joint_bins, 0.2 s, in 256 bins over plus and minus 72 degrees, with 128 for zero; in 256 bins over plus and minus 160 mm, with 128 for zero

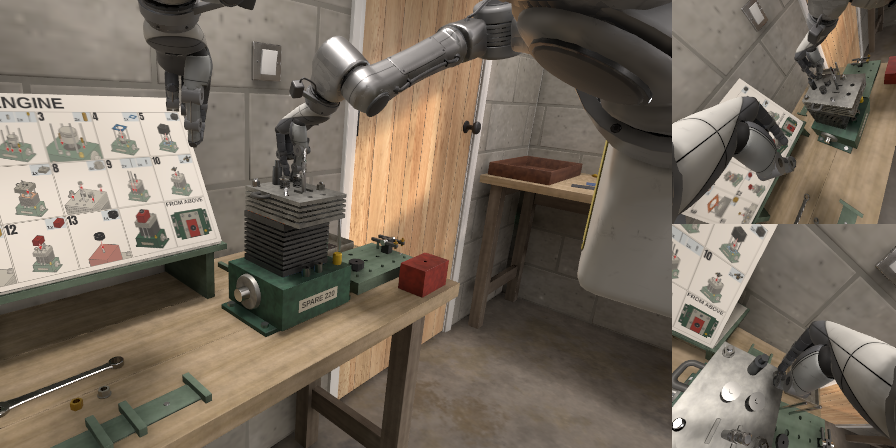R joints 95 46 -99 109 56 -68 102, 696 -71 256, -1 1 -100, 99 -11 -1, 0, tips 17 40 134, 18 63 135, 7 47 72, -11 44 64. L joints 109 79 -106 129 78 -39 45, 594 194 352, 0 0 -100, -81 58 0, 11, tips 15 -31 134, 16 -70 136, 7 -47 80, -11 -44 71. Torso joints 691. Base. Camera 42 512 422, 64 -71 -29, -73 -68 6

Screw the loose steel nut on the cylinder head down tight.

130 118 130 119 142 104 157 0 128 128 128 128 129 128 128 128 127 128 129 126 128 128 128 128 128 128 128 27 128 128 128 128 128 128 128 128 128 128 128 128 128 128 128 128
